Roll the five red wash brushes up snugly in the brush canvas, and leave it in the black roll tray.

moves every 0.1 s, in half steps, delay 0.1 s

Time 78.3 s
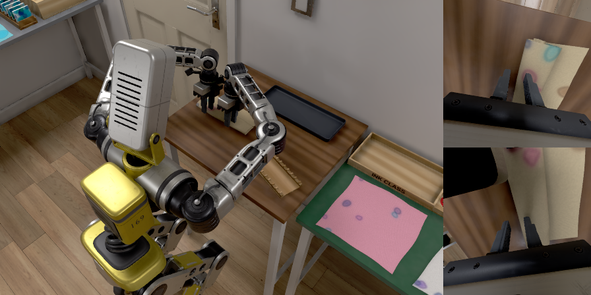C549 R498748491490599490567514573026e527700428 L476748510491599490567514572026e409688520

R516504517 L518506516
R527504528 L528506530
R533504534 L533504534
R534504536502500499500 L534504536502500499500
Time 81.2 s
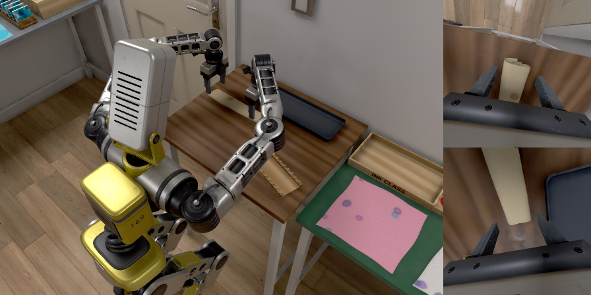C549 R525742500499600500568500573072e526697428 L484742538500600500569500573072e415689519

R505528502 L497528499
R505534502 L497534499
R501530502 L498532501
R500526500 L500526500
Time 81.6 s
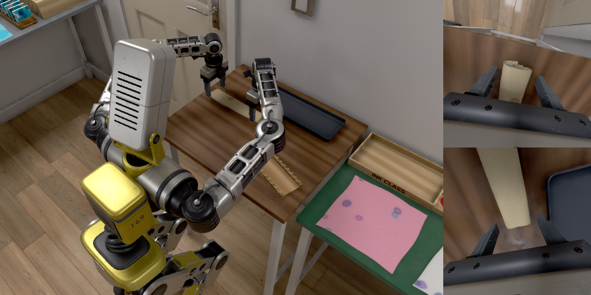C549 R526747500499600500568500573072e527699428 L484747538500600500569500573072e414691520

R500520500 L500520500
R500510500 L500510500
hold
hold
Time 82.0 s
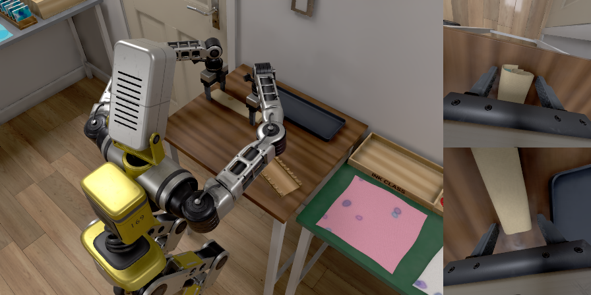C549 R526751500499600500568500573072e527701428 L484751538500600500569500573072e414693520

R500500500500500500497 L500500500500500500497
hold
R500500500500500500497 L500500500500500500497
hold
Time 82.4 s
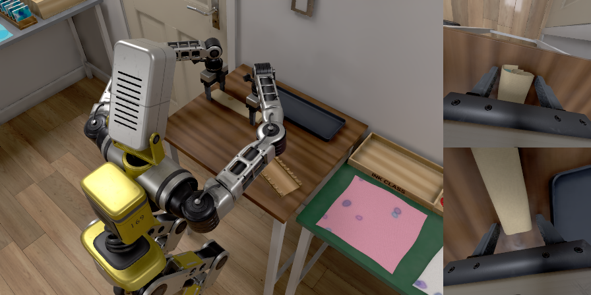C549 R526751500499600500568500573069e527701428 L484751538500600500569500573069e414693520

R500500500500500500497 L500500500500500500497
hold
R500500500500500500497 L500500500500500500497
hold
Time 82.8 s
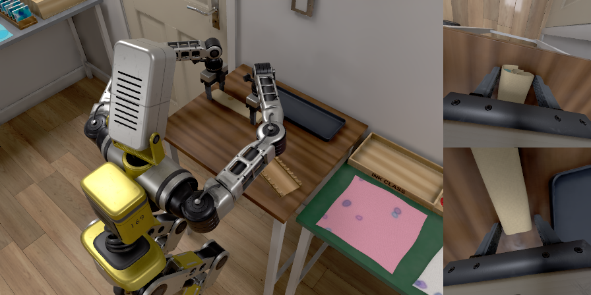C549 R526751500499600500568500573060e527701428 L484751538500600500569500573060e414693520

R500500500500500500497 L500500500500500500497
hold
R500500500500500500497 L500500500500500500497
hold
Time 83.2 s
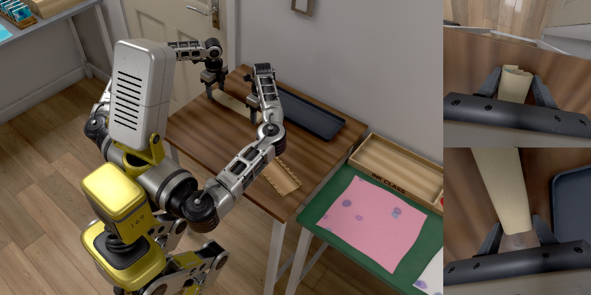C549 R526751500499600500568500573057e527701428 L484751538500600500569500573057e414693520

R500500500500500500497 L500500500500500500497
hold
R500500500500500500497 L500500500500500500497
hold
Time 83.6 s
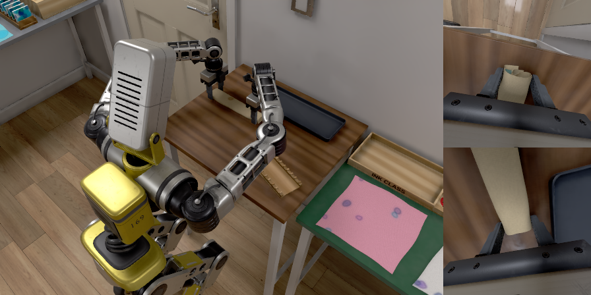C549 R526751500499600500568500573051e527701428 L484751538500600500569500573051e414693520

R500500500500500500497 L500500500500500500497
hold
R500500500500500500497 L500500500500500500497
hold
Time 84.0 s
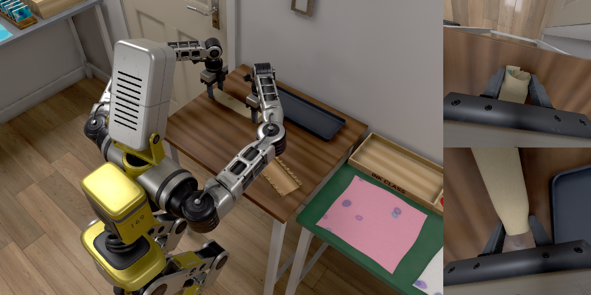C549 R526751500499600500568500573042e527701428 L484751538500600500569500573042e414693520

R500500500500500500497 L500500500500500500497
hold
R500500500500500500497 L500500500500500500497
hold
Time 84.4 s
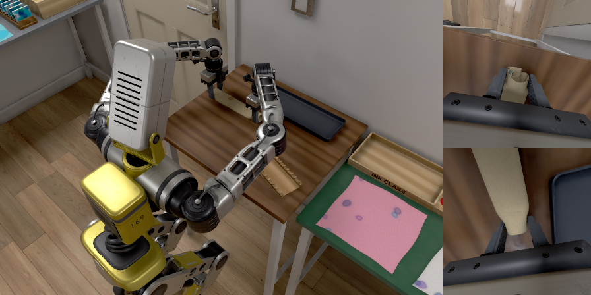C549 R526751500499600500568500573036e527701428 L484751538500600500569500573036e414693520

R500500500500500500497 L500500500500500500497
hold
R500500500500500500497 L500500500500500500497
hold
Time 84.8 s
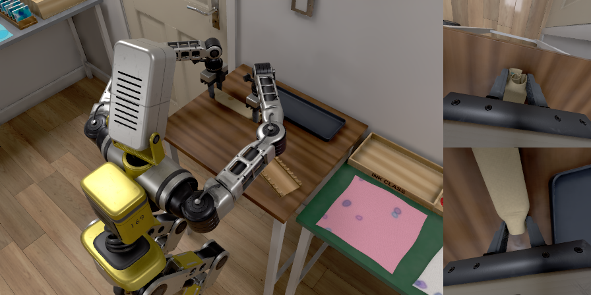C549 R526751500499600500568500573033e527701428 L484751538500600500569500573033e414693520

R500500500500500500497 L500500500500500500497
hold
R500500500500500500497 L500500500500500500497
hold
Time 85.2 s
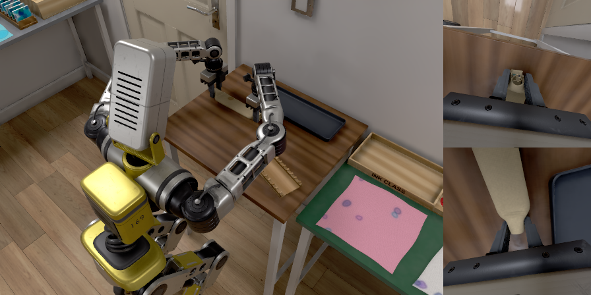C549 R526751500499600500568500573024e527701428 L484751538500600500569500573025e414693520

R500500500500500500497 L500500500500500500497
hold
R500500500500500500497 L500500500500500500497
hold
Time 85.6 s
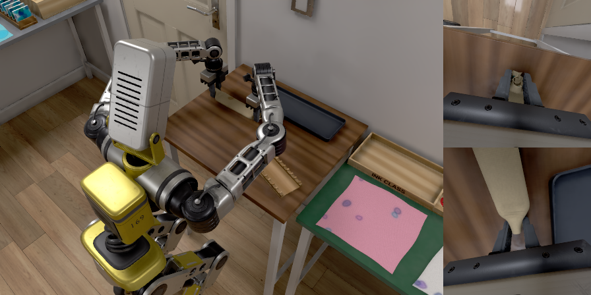C549 R526751500499600500568500573019e527701428 L484751538500600500569500573019e414693520

R500500500500500500497 L500500500500500500497
hold
R500500500500500500497 L500500500500500500497
hold
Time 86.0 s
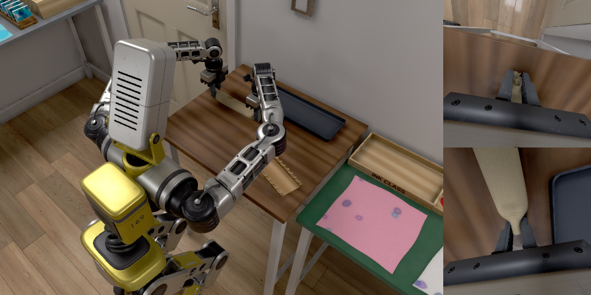C549 R526751500499600500568500573013e527701428 L484751538500600500569500573013e414693520

R500500500500500500497 L500500500500500500497
hold
R500500500500500500497 L500500500500500500497
hold
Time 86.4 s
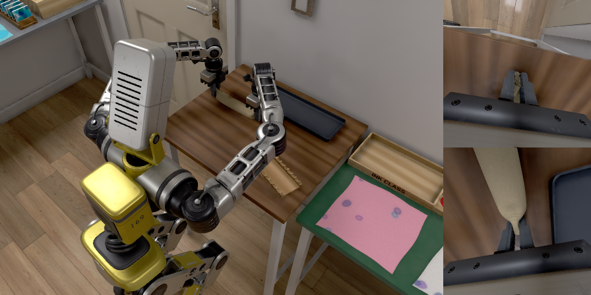C549 R526751500499600500568500573010e527701428 L484751538500600500569500573011e414693520

hold
hold
R500492500 L501492502500500500497
R502482499 L503482501e502486495
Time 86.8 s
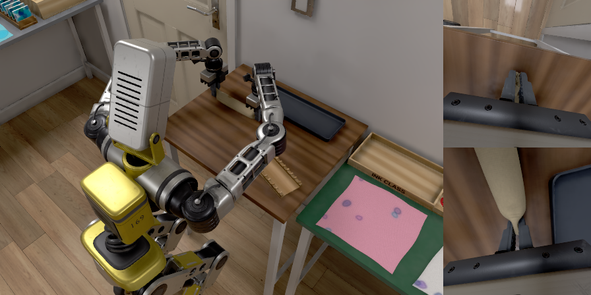C549 R526751500499600500568500573008e527701428 L484751538500600500569500573005e414693520

R506470500 L507468497
R514460496 L514460496
R528452495505500496500 L528454495503498497500
R544450492508500492500 L544450492508498492506
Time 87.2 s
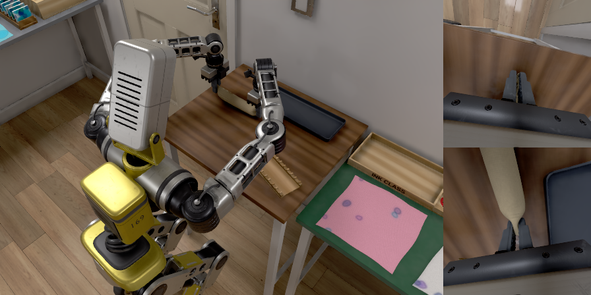C549 R528744500500600501568500573008e527697427 L486744538500600500568500573005e417689518

R564454488512500488500e521468472 L563452489512500488500
R579460487515500485500 L577460487515500485500
R587470485517498484500 L587470485517500484500
R589478485517498484500 L591478484517498484500e557488465
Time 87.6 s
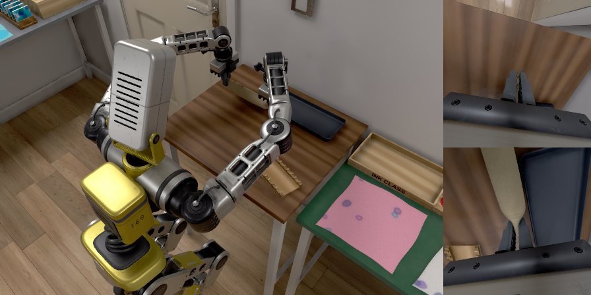C549 R540735498507599509567488573008e531693422 L498735536508599508568489573006e424686515

R593488483515500485500 L593488483517498484500e558492463
R593494483515500485500 L593494483517498484500e560502462
R593504483517500484500 L593504483516500482500e563512463
R591512484517498484500 L591512484516500482500e559516460
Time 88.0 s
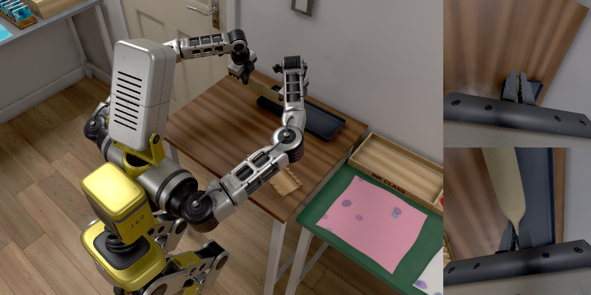C549 R562732494520596522564470571008e539693411 L520732532520596522564471571005e440686505

R584518484514498486500 L584518484515500485500
R574524485511500489500 L576524484511500489500
R559530486 L559530486507500495500
R543534489 L543534489
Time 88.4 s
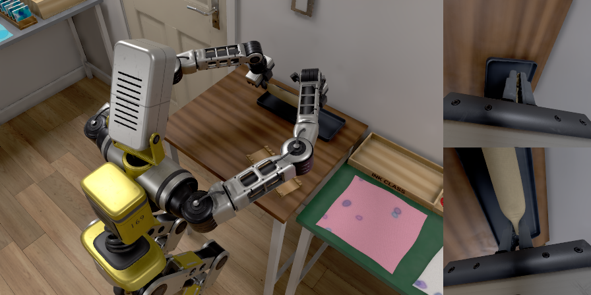C549 R577736491527591531561459568008e543696406 L535736529528591530561459568005e450690498

R524530494 L524532494
R511528495 L512528497
R504516498 L504516498
hold
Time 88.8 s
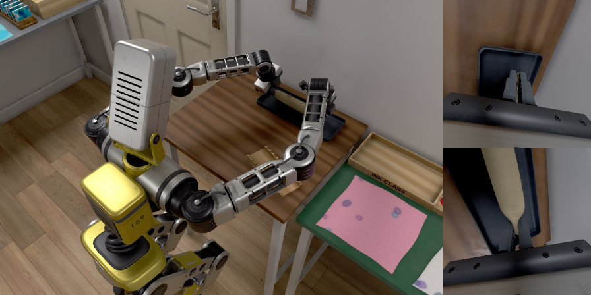C549 R584743490528591531561458568008e544701405 L542743527528591531561458567005e457697492

hold
hold
hold
hold
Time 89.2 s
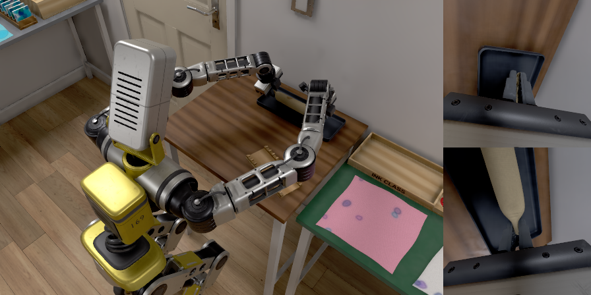C549 R584743490528591531561458568008e544701405 L542743527528591531561458567005e457697492

R497512497 L497512499
R496524495 L496524495
R496528495 L496528495
R497520497 L497520497
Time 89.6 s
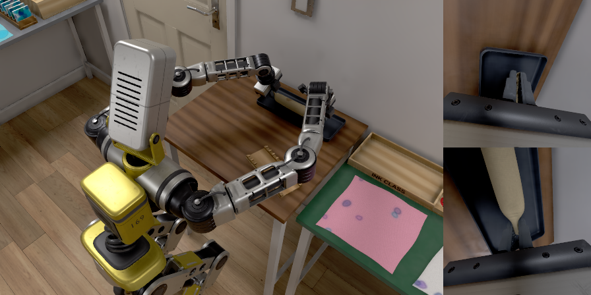C549 R583746489528591531561458568008e545703403 L541746526528591531561458567005e455698494

R497512499 L497512499
hold
hold
hold
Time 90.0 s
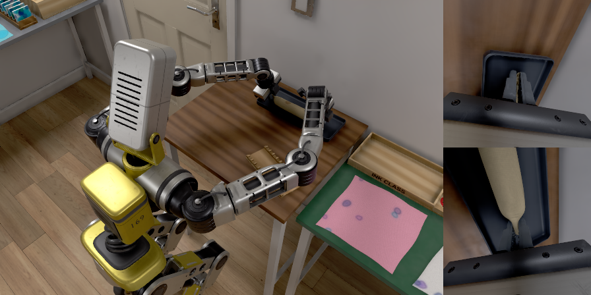C549 R583748489528591531561458568008e545703403 L541749526528591531561458567005e455698495

hold
R502496499500500500508 L500496500500500500510
R503492501500500500519 L503492501500500500521
R501488502 L503488501
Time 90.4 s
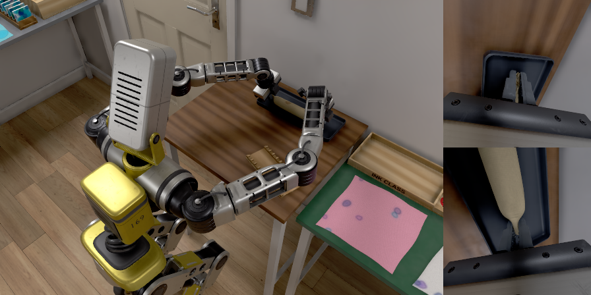C549 R583748489528591531561458568015e545703403 L541748526528591531561458567015e455698495

R498484501 L500486500
R497476497 L497474499
R496466495e498478496 L496464495
R492452492e498470494 L492452492
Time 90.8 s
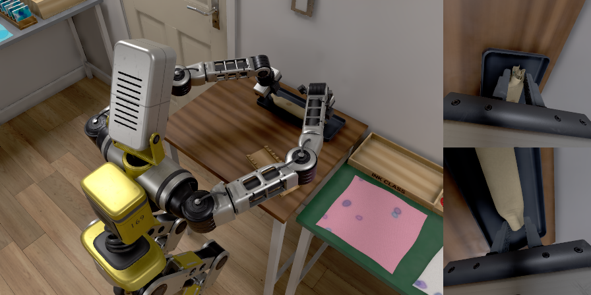C549 R583745489528591531561458568027e545702403 L541745526528591531561458567026e455697494

R488442488500500500519 L488444488500500500519
R481434480 L481432480e476448506
R472428470 L472428470
R462430460 L460430460
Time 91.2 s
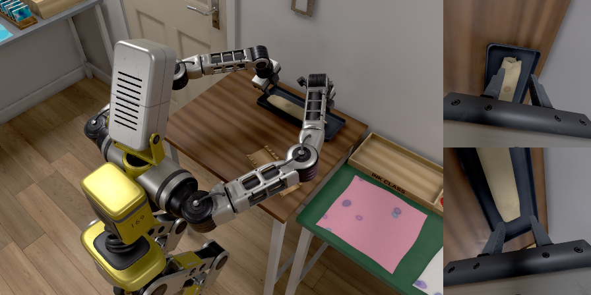C549 R580733486528591531560458568046e545695400 L539733523529591531561458567045e452689495

R453440450 L452440453
R453456450 L453456450
R461472458 L461472458
R477488477 L477488475
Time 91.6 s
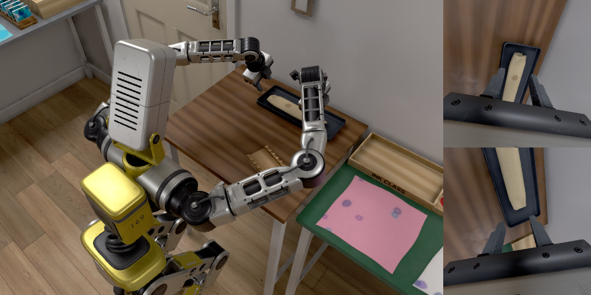C549 R570719475528591532560458567046e547689388 L528720513529590532561457567045e440676499

R492498492
R500500500
hold
L500500500
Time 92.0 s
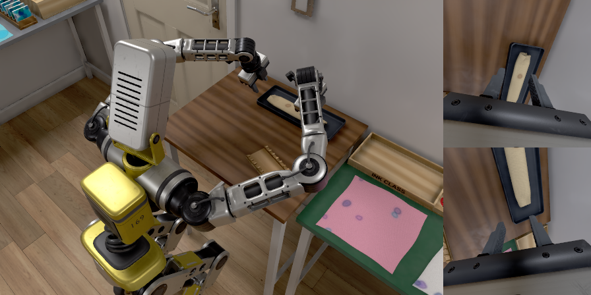C549 R568718473528591531561458568046e547689387 L526719511528591531561458567045e439676500

hold
hold
hold
hold
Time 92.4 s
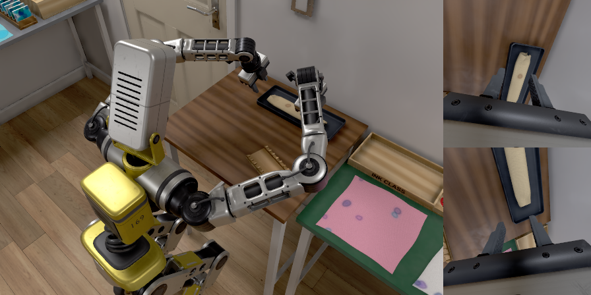C549 R568718473528591531561458568046e547689387 L526718511528591531561458567045e439676500

hold
hold
hold
hold
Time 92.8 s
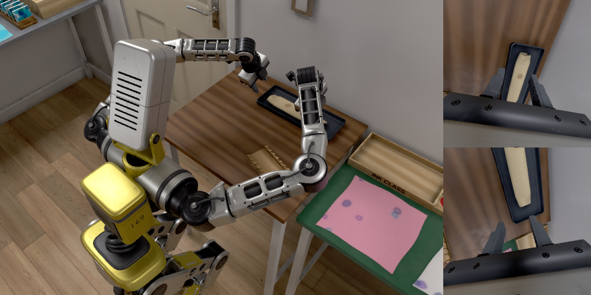C549 R568718473528591531561458568046e547689387 L526718511528591531561458567045e439676500

done
